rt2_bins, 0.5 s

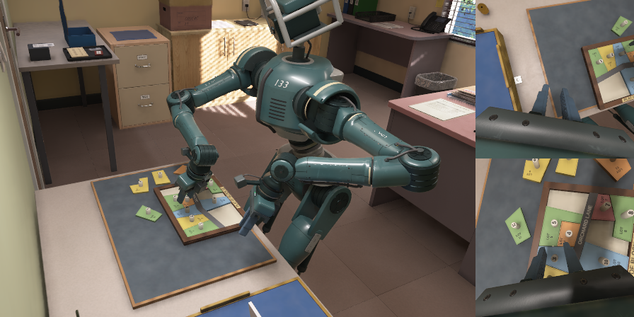R 414 1 78, 16 -39 -90, -93 -38 0, 33. L 360 306 156, 38 -20 -90, -46 -89 0, 24. Base. Camera 787 1065 838, -41 -78 -48, -89 45 4

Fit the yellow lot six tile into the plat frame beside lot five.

0 130 42 127 130 129 172 177 128 128 128 128 128 128 200 128 128 128
